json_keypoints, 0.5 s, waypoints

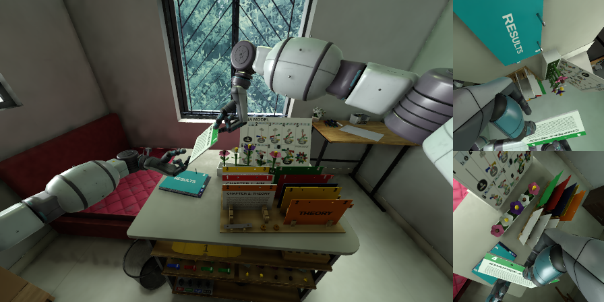R 794 30 336, -4 77 -63, -19 -63 -75, 0, tips 21 49 153, 25 67 155, 9 56 79. L 784 176 210, 2 -82 57, 21 56 80, 7, tips 22 -39 153, 24 -77 155, 9 -54 92. Base. Head 0 32. Camera 242 0 573, 85 0 -53, 0 -100 0
{"right": {"points": [799.4, -63.1, 411.8, 795.9, 35.8, 343.2, 792.1, 23.2, 328.2], "thumb": [21.3, 49.1, 152.9], "index": [24.7, 67.3, 154.8], "middle": [9.0, 55.9, 78.7]}, "left": {"points": [782.0, 274.8, 141.6, 787.2, 183.7, 220.7, 781.7, 168.8, 199.4], "thumb": [21.6, -38.6, 153.0], "index": [23.8, -77.1, 155.0], "middle": [9.0, -54.0, 92.2]}, "base": [0.0, 0.0, 0.000], "head": [-0.001, 0.559]}

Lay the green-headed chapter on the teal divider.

{"right": {"points": [799.5, -63.9, 411.7, 795.4, 35.6, 344.0, 791.5, 23.1, 328.9], "thumb": [23.0, 63.7, 147.9], "index": [26.8, 53.3, 149.6], "middle": [9.0, 55.9, 78.6]}, "left": {"points": [787.8, 260.1, 149.8, 791.0, 169.7, 229.8, 785.1, 154.7, 208.6], "thumb": [21.8, -38.8, 153.1], "index": [23.8, -77.2, 155.0], "middle": [8.9, -54.4, 91.8]}, "base": [0.1, 0.0, 0.000], "head": [-0.002, 0.562]}
